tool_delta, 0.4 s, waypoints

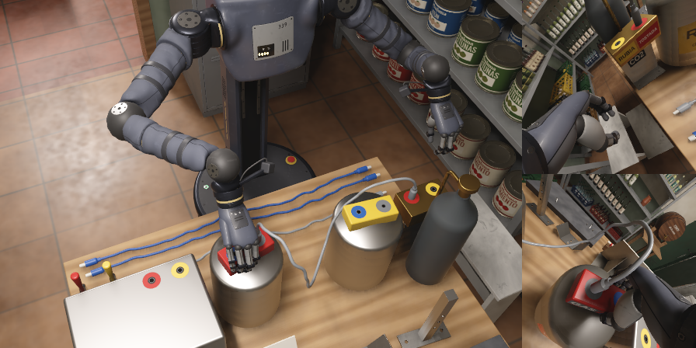R -31 1126 627, -9 99 -6, 43 -1 -90, 49, tips 8 15 124, 22 78 126, 5 81 126, -12 84 122, -27 86 109. L 507 1208 1021, 2 100 1, -39 0 92, 28, tips 15 -25 124, 24 -68 125, 6 -68 126, -10 -40 66, -22 -39 59. Base. Camera 2165, 1 80 60, 100 -1 0

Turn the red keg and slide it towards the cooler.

R503492500502500505485t513551479i498470492m500479494r500492499l499494501 L499503499500500500501t500500500i500500500m500500500r500500501l500499500 B500500500
